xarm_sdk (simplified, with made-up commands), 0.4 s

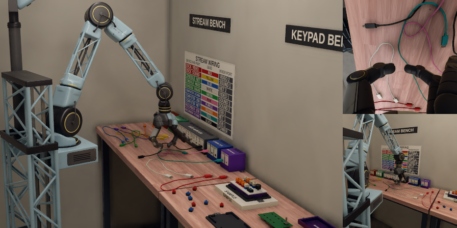R 542 -112 72, 2 0 -100, 99 -15 2, 20, tips 0 -23 158, 30 122 159, 0 21 160, -30 124 157. Base. Camera -899 -2158 818, 57 79 -23, 81 -58 1
arm.set_servo_cartesian([542.5, -112.4, 71.9, 179.0, 0.0, 81.1])
arm.set_gripper_position(114)
arm.move_thumb(0.0, -23.0, 158.2)
arm.move_index(30.3, 122.4, 159.1)
arm.move_middle(0.0, 20.6, 160.4)
arm.move_ring(-30.3, 124.3, 157.3)
base.move(0.0, 0.0, 0.0)

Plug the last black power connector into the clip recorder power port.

arm.set_servo_cartesian([520.6, -71.9, 71.5, 179.6, -0.6, 40.4])
arm.move_thumb(0.0, -23.2, 158.1)
arm.move_index(30.3, 125.7, 155.9)
arm.move_middle(0.0, 20.8, 160.3)
arm.move_ring(-30.3, 124.6, 157.0)
